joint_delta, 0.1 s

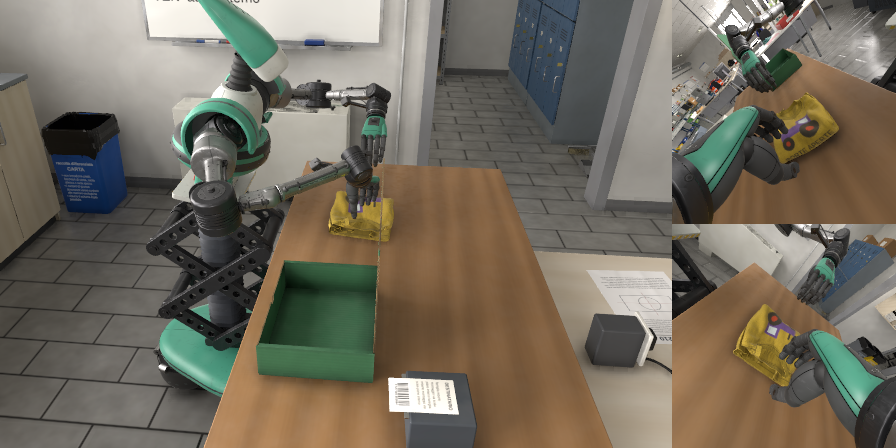R joints 53 77 -36 115 119 -73 -54, 424 -224 919, 0 12 -99, 10 99 12, 43, tips 15 18 124, 21 76 125, 4 76 125, -13 76 122, -28 78 109. L joints 75 54 -57 112 112 -68 -45, 442 69 928, 0 -21 -98, 7 97 -21, 49, tips 15 -15 124, 21 -79 125, 4 -79 125, -13 -79 122, -27 -81 110. Torso joints 179. Base. Camera 482 -1511 1597, -7 87 -49, 100 9 1

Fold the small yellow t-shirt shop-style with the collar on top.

R502466483511455515534495t500505500i500499500m500498500r500498500l500499500 L466490500500502539473496t500495500i500502500m500501500r500500500l500500500 B500500500
